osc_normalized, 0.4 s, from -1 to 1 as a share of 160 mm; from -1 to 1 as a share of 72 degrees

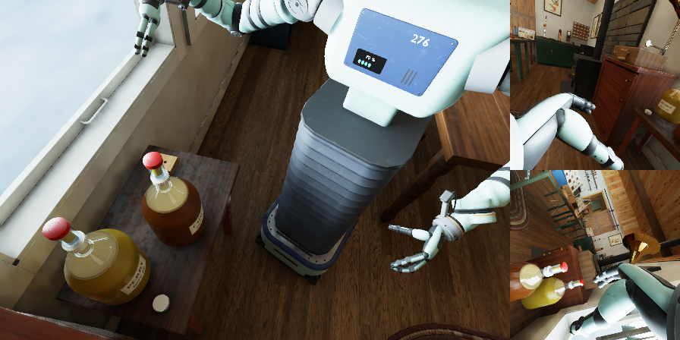R 345 -489 1120, 57 -3 -82, 58 72 38, 71, tips 13 -2 104, 18 81 106, 3 81 106. L 270 234 846, 34 -78 -53, -91 -42 3, 81, tips 13 10 103, 18 -89 104, 3 -89 105. Base. Camera 680 62 1485, -49 -31 -82, -59 80 5

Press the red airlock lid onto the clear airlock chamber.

done
